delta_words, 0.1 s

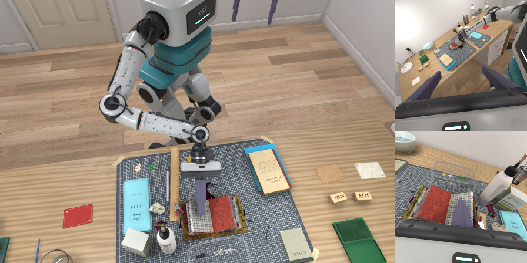R 9 872 321, 1 59 -80, -98 -14 -12, 0. L 204 549 953, -21 62 -76, -91 16 39, 128. Camera 1672, 0 80 60, 100 0 0

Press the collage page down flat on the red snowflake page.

R right 9 down 15 tipright 1 open 1 L right 0
